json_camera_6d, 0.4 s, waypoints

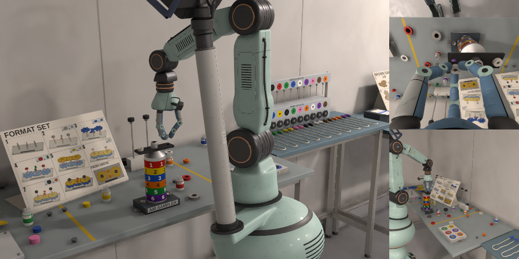R -95 16 1567, 2 96 27, -100 4 -8, 14, tips 0 -13 146, 15 9 147, -13 8 147. Base. Camera 1539, -2 -96 -27
{"arm": {"position": [-0.095, 0.016, 1.567], "rotation": [0.088, 0.266, -0.960, -0.996, 0.042, -0.079], "gripper": 0.014, "thumb": [0.000, -0.013, 0.146], "index": [0.015, 0.009, 0.147], "middle": [-0.013, 0.008, 0.147]}, "base": [0.000, 0.000, 0.000]}

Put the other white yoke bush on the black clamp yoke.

{"arm": {"position": [-0.092, 0.023, 1.568], "rotation": [0.089, 0.264, -0.960, -0.996, 0.040, -0.081], "gripper": 0.001, "thumb": [0.000, -0.007, 0.143], "index": [0.006, 0.003, 0.142], "middle": [-0.004, 0.004, 0.142]}, "base": [0.000, 0.001, 0.000]}
